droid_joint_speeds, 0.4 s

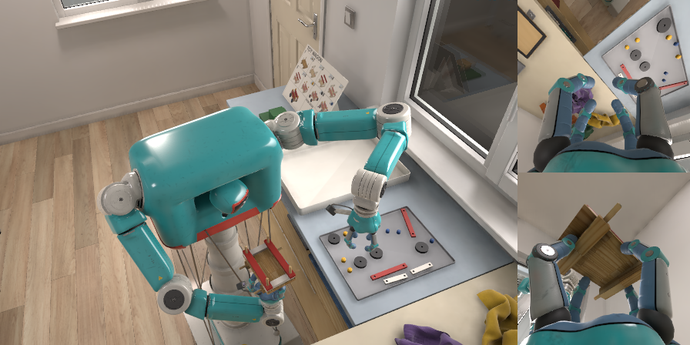R joints 43 1 -65 58 39 104 118, 384 0 303, -1 0 100, 100 0 1, 93, tips 0 -53 123, 39 0 123, 0 53 123, -41 0 124. L joints 88 71 -71 111 -78 91 -120, 428 269 294, 2 1 -100, -100 0 -2, 38, tips 0 26 123, 26 0 123, 0 -25 123, -26 0 123. Torso joints 473. Base. Camera 919 -254 1203, -66 31 -68, 48 88 -6

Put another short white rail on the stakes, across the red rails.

[0.00, 0.00, 0.00, 0.00, 0.00, 0.00, 0.00, 0.38, 0.000, 0.000, 0.000, 0.000, 0.000, 0.000, 0.000, 0.000, 0.000, 0.000, 0.000, 0.000, -0.49, 0.22, -0.20, -0.14, -0.33, -0.44, 0.19, 0.70, 0.000, 0.000, 0.000, 0.000, 0.000, 0.000, 0.000, 0.000, 0.000, 0.000, 0.000, 0.000, 0.000, 0.000, 0.000, 0.000]
